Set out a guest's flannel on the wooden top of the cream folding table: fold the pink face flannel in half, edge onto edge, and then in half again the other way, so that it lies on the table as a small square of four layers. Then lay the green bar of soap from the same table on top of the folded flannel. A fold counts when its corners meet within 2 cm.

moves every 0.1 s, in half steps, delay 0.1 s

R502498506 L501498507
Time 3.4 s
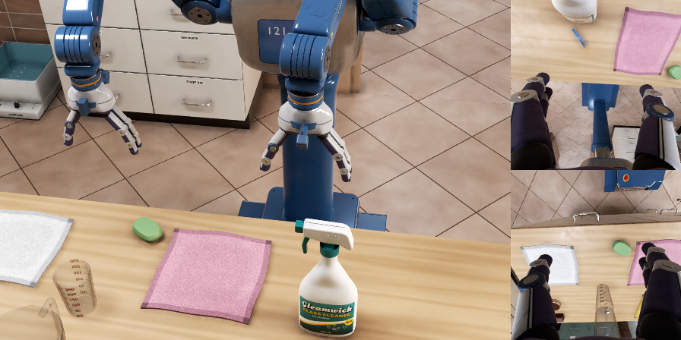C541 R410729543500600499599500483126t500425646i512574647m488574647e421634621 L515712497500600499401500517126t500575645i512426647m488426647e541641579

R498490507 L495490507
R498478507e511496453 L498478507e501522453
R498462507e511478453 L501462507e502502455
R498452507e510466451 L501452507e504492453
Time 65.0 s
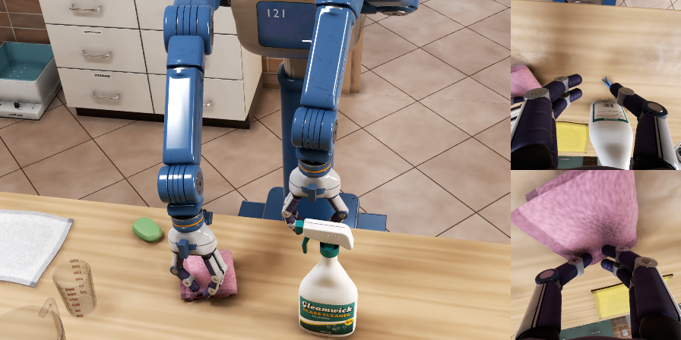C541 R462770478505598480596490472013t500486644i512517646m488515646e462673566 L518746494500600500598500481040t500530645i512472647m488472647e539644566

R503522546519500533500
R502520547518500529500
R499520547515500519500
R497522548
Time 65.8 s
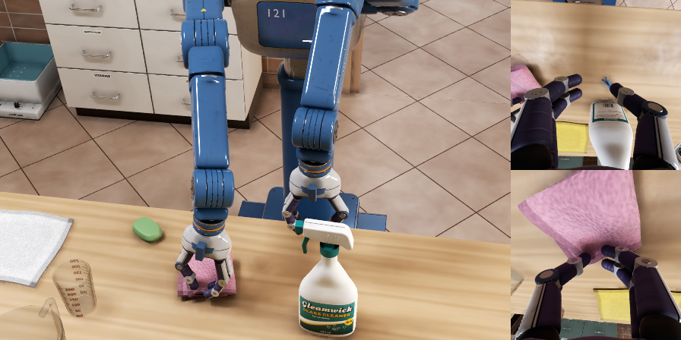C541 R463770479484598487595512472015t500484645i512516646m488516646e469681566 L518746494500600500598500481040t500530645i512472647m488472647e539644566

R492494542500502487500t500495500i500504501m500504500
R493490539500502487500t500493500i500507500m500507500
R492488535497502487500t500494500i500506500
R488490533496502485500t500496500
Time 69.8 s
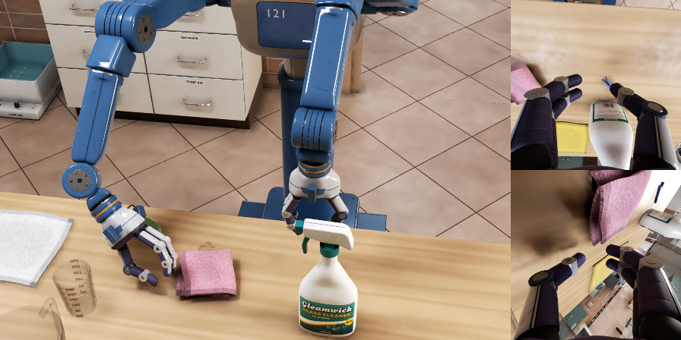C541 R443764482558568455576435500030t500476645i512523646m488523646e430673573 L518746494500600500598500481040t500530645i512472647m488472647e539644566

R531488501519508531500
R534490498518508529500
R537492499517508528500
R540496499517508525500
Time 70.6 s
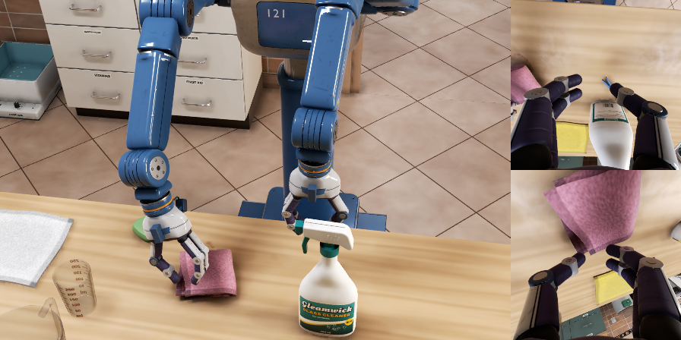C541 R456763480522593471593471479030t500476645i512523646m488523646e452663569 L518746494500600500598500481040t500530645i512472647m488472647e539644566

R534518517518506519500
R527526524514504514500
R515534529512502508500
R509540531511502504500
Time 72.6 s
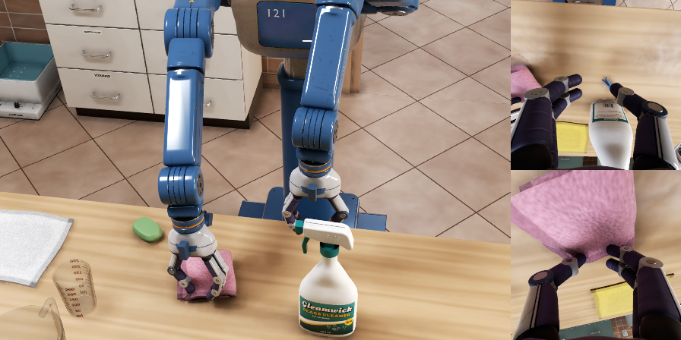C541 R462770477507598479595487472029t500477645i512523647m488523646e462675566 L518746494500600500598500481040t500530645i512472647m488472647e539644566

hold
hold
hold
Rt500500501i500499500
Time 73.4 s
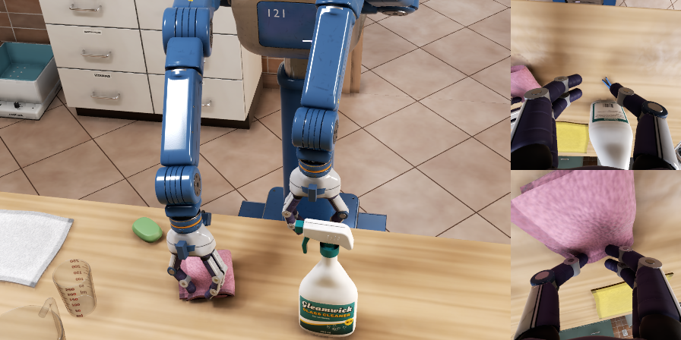C541 R462771478509597479595485472021t500482644i512521646m488519645e461674566 L518746494500600500598500481040t500530645i512472647m488472647e539644566

R499522534505498491500i500493498
R500522536505500493500t500504500i500494499m500497500
hold
R503522536t500501500m500499500
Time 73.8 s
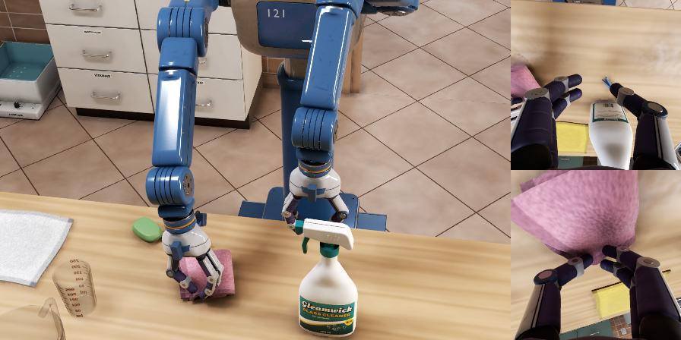C541 R461771478514596477594480473011t500488642i512517645m488513645e459674566 L518746494500600500598500481040t500530645i512472647m488472647e539644566

Rt500500501i500495500
Rt500498501i500496500m500501501
Rt500497502i500498500m500502501
hold
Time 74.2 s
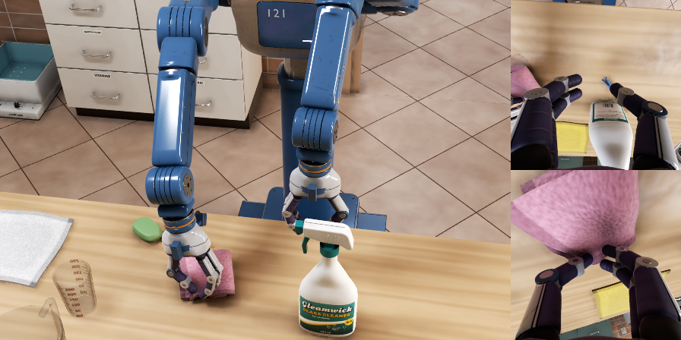C541 R461771478514596477594480473011t500487643i512517646m488514645e459674566 L518746494500600500598500481040t500530645i512472647m488472647e539644566

R503522536510498503500i500498500m500502501
R503522539514498514500t500495502i500501500m500504501
R500522541517500525500t500491502i500504500m500506501
R499522544516500526500t500490502i500505501m500507501
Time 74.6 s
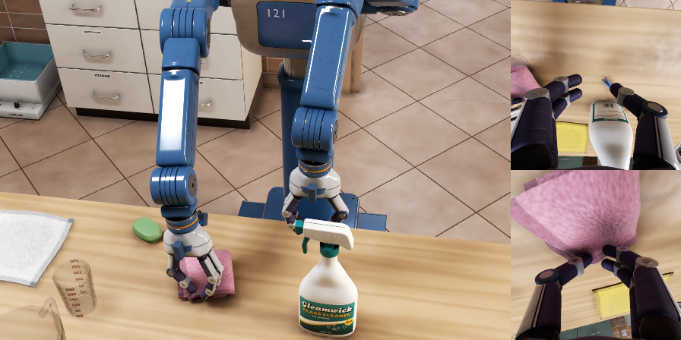C541 R461771478508598480595487473015t500486644i512518646m488516646e460675566 L518746494500600500598500481040t500530645i512472647m488472647e539644566

R496524547517500525500t500490501i500505500
R499524547516500523500t500492501i500505501
R500522548517500522500t500494501m500502500
R502520547515500519500
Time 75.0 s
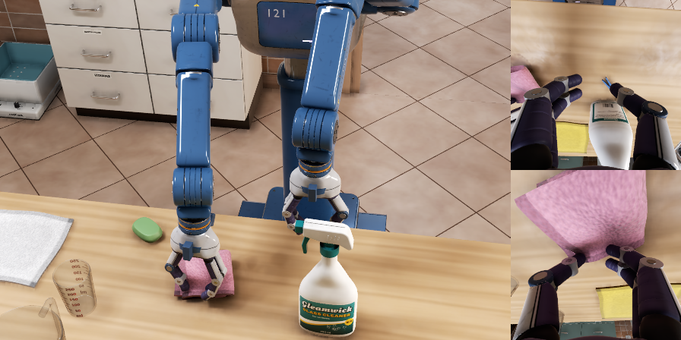C541 R460770478491598484596504472030t500475645i512523646m488522647e464678566 L518746494500600500598500481040t500530645i512472647m488472647e539644566

R500522548513500513500t500499501
Rt500502500
hold
hold
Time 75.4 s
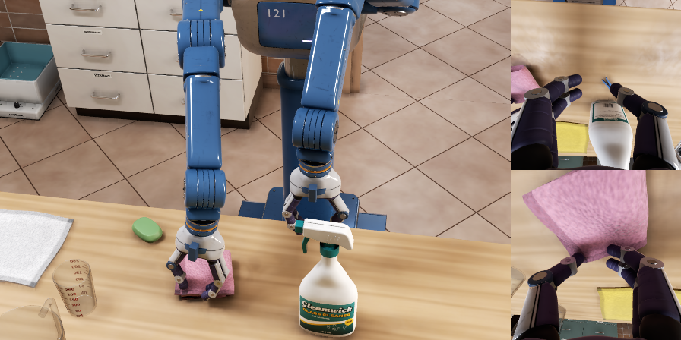C541 R460769478485598487595511472032t500474646i512524646m488523647e467681565 L519746494500600500598500481040t500530645i512472647m488472647e539644566

R492524567514502502500t500499500i500504501m500503500
R489492550508504501500t500486500i500517501m500514500
R488478546504510499500t500480500i500527500m500521500
R487486548506516498500i500525499
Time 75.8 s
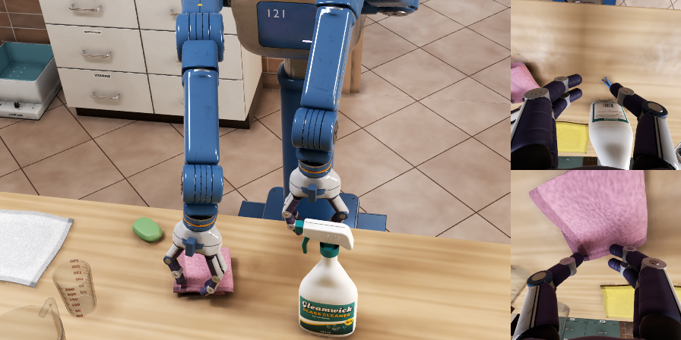C541 R458765478484598487595511470044t500469646i512532647m488529647e467677566 L518746494500600500598500481040t500530645i512472647m488472647e539644566

R486496557506526498500i500510499
R485498558505532496500i500499499
R485496558505536496500
R484496554505538493500
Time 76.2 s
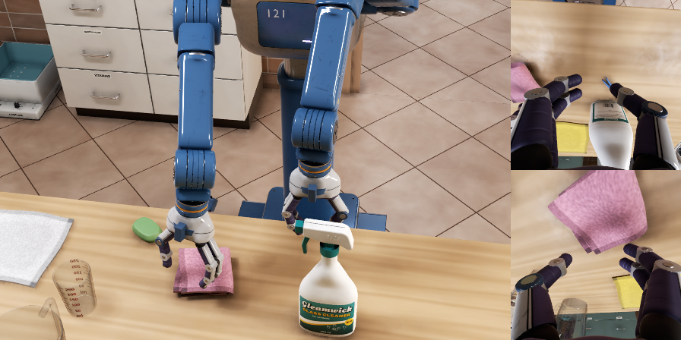C541 R455760482484598488588508452072t500456646i512546646m488544647e466668568 L518746494500600500598500481040t500530645i512472647m488472647e539644566

R484494551505540493500
R484496548503538495500
R483496546502538496500
R482496545501538494500
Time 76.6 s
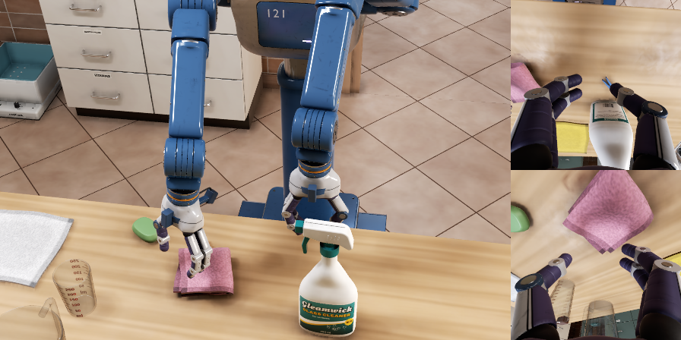C541 R452757488486599491571504430072t500456646i512545646m488544647e465661570 L518746494500600500598500481040t500530645i512472647m488472647e539644566

R481496543501538494500
R479498545501538494500
R481498543501538494500
R480498542498538494500
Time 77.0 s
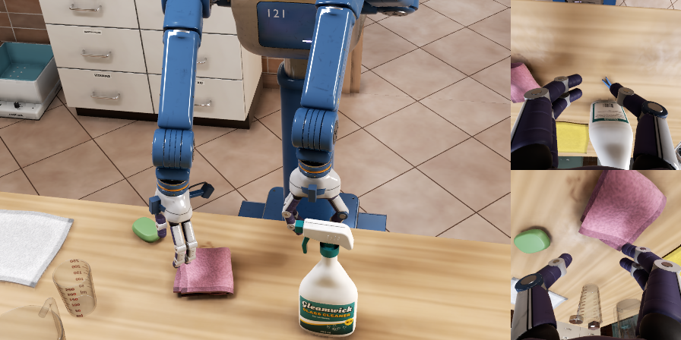C541 R447756495487599494550501413072t500456646i512545646m488544647e462655572 L518746494500600500598500481040t500530645i512472647m488472647e539644566

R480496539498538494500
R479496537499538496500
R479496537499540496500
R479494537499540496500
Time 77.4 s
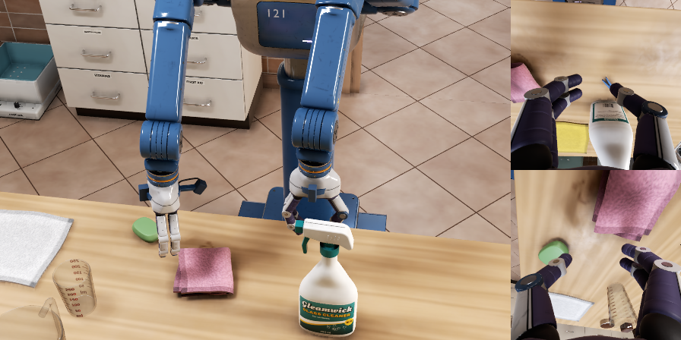C541 R443756502490599496524499403072t500456646i512545646m488544647e459650574 L518746494500600500598500481040t500530645i512472647m488472647e539644566

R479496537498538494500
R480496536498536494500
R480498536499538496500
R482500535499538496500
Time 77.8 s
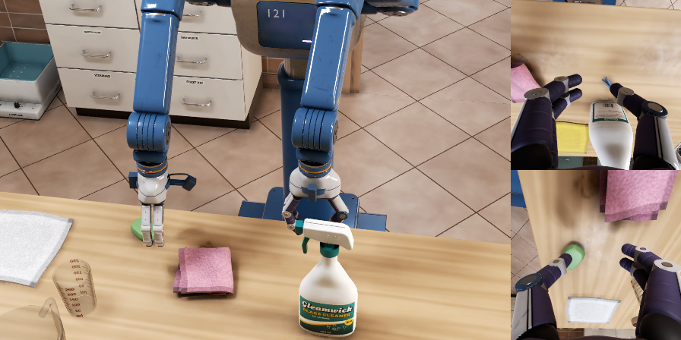C541 R438756509493600497497497400072t500456646i512545646m488544647e455646577 L518746494500600500598500481040t500530645i512472647m488472647e539644566

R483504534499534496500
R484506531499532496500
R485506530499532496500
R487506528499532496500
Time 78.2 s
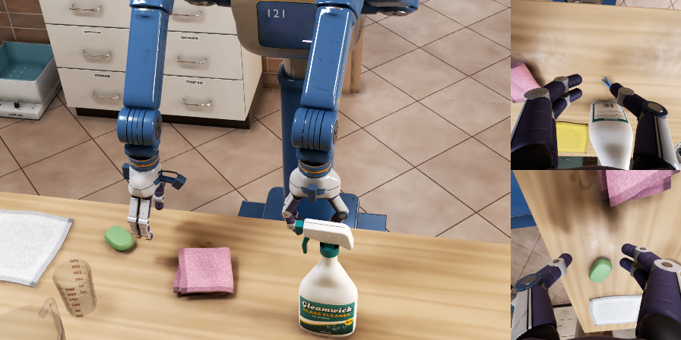C541 R435757515496600498472497404072t500456646i512545646m488544647e450643580 L518746494500600500598500481040t500530645i512472647m488472647e539644566

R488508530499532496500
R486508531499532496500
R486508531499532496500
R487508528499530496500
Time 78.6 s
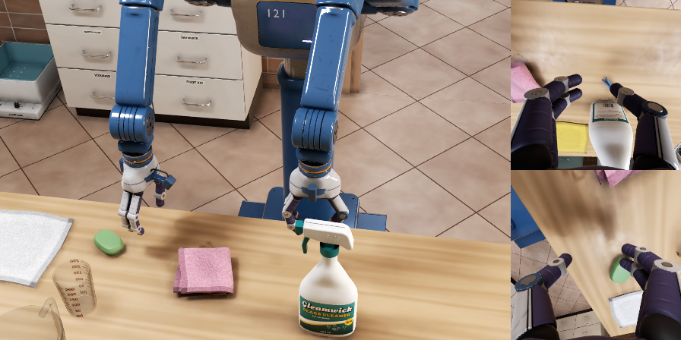C541 R432759520499600498451497413072t500456646i512545646m488544647e446642582 L518746494500600500598500481040t500530645i512472647m488472647e539644566

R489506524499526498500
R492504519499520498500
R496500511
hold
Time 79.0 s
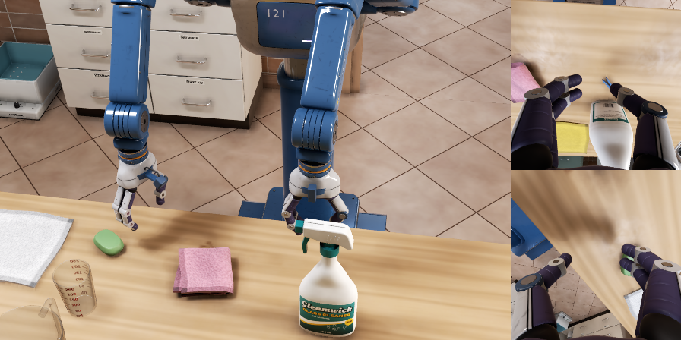C541 R430761524500600497437498422072t500456646i512545646m488544647e442641584 L518746494500600500598500481040t500530645i512472647m488472647e539644566

hold
hold
R485498497500502500500
R467500490501504502500
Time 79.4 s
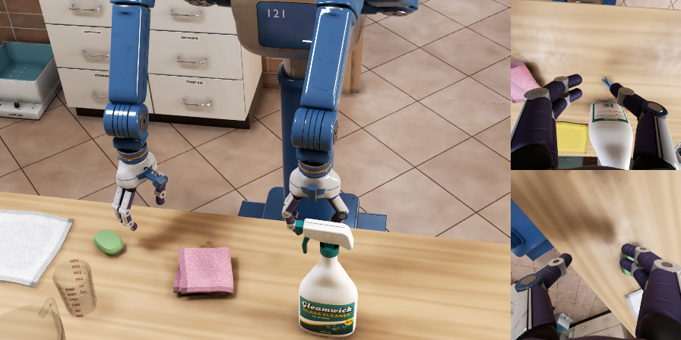C541 R430761524500600497437498422072t500456646i512545646m488544647e441641584 L518746494500600500598500481040t500530645i512472647m488472647e539644566

R449500484501506502500
R440500479501506502500
R436498477501506502500
R441498480502506503500
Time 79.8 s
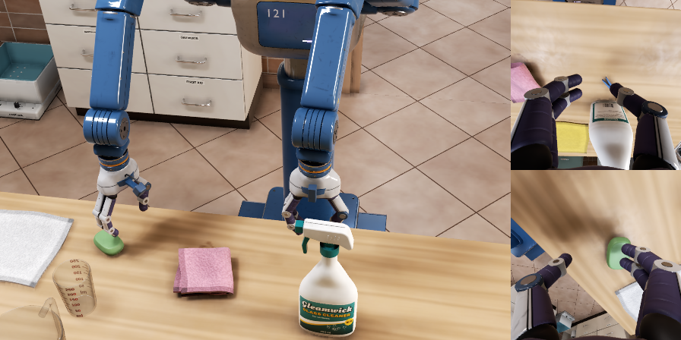C541 R420761519500600498434499425072t500456646i512545646m488544647e435645583 L518746494500600500598500481040t500530645i512472647m488472647e539644566

R453498486
R465498492501504502500
R480498498
hold
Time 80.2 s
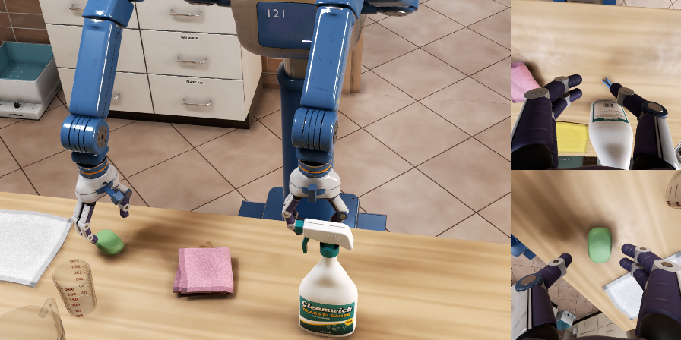C541 R411761515500600500432500427072t500456646i512545646m488544647e430650582 L518746494500600500598500481040t500530645i512472647m488472647e539644566

hold
hold
hold
hold
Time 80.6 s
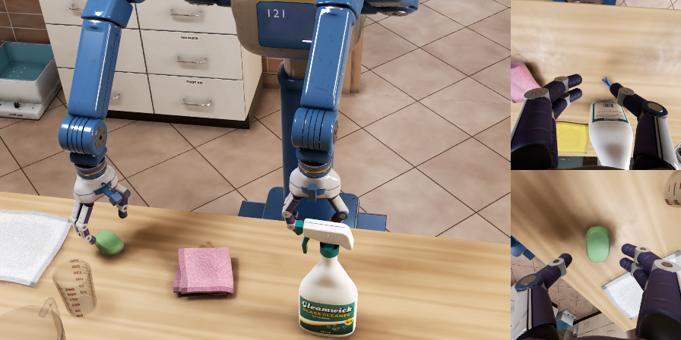C541 R410761515499600500432499427072t500456646i512545646m488544647e430651581 L518746494500600500598500481040t500530645i512472647m488472647e539644566

R499496506
R501496504
hold
hold
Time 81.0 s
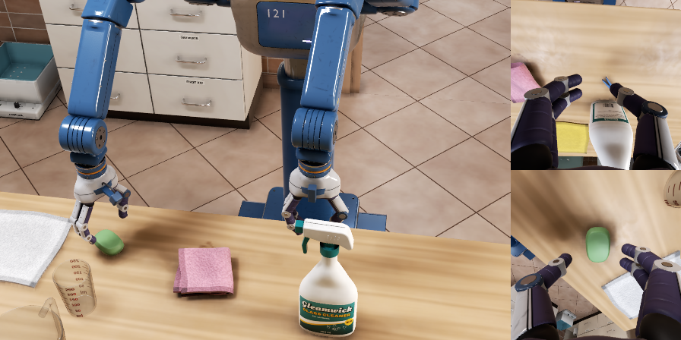C541 R411761515499600499432499427072t500456646i512545646m488544647e430651582 L518746494500600500598500481040t500530645i512472647m488472647e539644566

hold
R497514502
R496530501498504501500
R496542501
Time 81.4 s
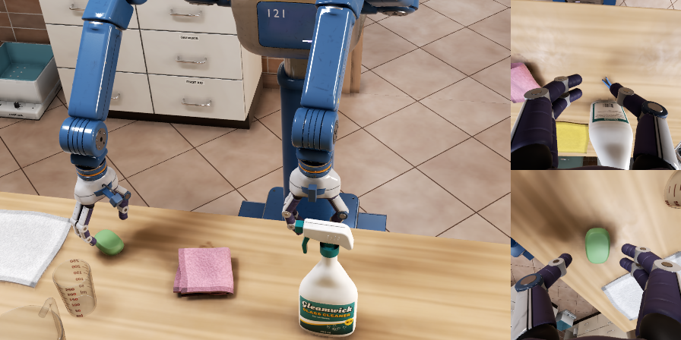C541 R411763515499600499432499427072t500456646i512545646m488544647e430652581 L518746494500600500598500481040t500530645i512472647m488472647e539644566

R497540502
R498536507
R498530507
R499516506
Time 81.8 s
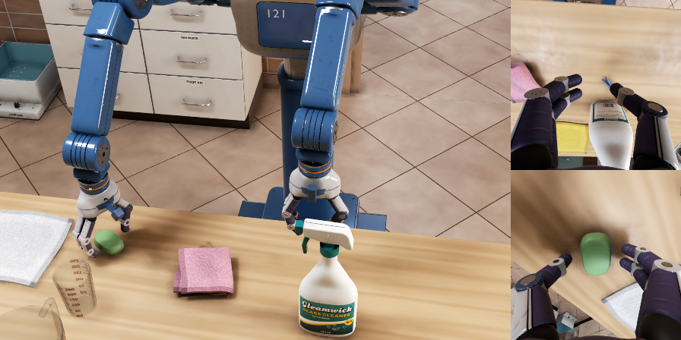C541 R410771514499600499431499428072t500456646i512545646m488544647e430657578 L518746494500600500598500481040t500530645i512472647m488472647e539644566

hold
hold
hold
Rt500512500i500488501m500488500
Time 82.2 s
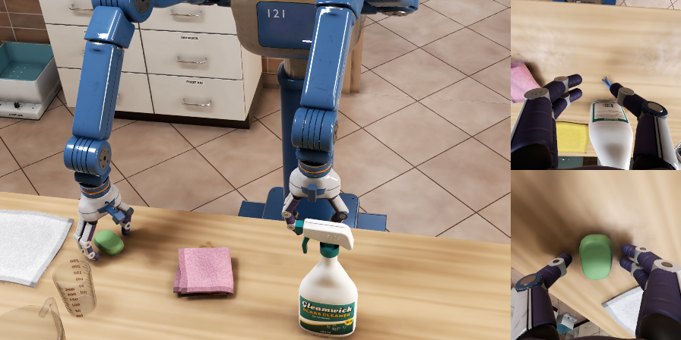C541 R410773514499600499431499428072t500456646i512545646m488544647e430659577 L518746494500600500598500481040t500530645i512472647m488472647e539644566

hold
Rt500512499i500488500m500488499
Rt500512500i500488500m500488500
Rt500502500i500498500m500499500
